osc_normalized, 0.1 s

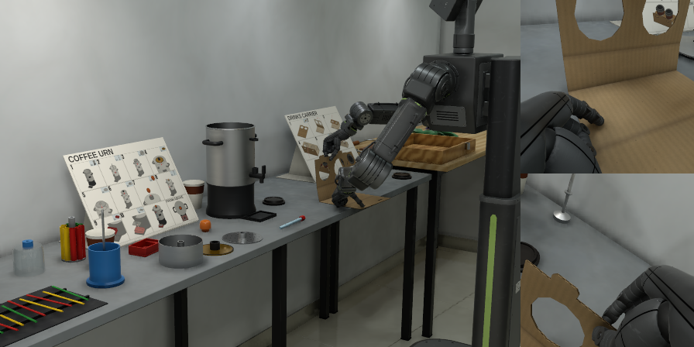R 559 -69 144, -3 24 -97, 100 6 -1, 0, tips 14 37 101, 14 46 103, 5 36 54, -8 33 49, -18 33 44. L 422 24 12, -15 -66 -74, -99 15 6, 61, tips 12 10 103, 14 -89 103, 5 -36 63, -8 -34 56, -18 -33 50. Base. Camera -777 2280 641, 56 -80 -20, -82 -58 0

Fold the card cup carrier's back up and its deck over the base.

[0.000, 0.000, 0.000, 0.000, 0.000, 0.000, 1.00, 0.000, 0.010, -0.003, -0.001, -0.008, -0.006, 0.000, 0.000, 0.000, 0.000, 0.000, 0.000, 0.000, 0.000, 0.000, 0.000, 0.000, 0.000, 0.000, 0.000, 0.000, -0.12, 0.000, 0.000, 0.000, 0.005, 0.014, 0.006, 0.000, 0.000, 0.000, 0.000, 0.000, 0.000, 0.000, 0.000, 0.000, 0.000, 0.000, 0.000]
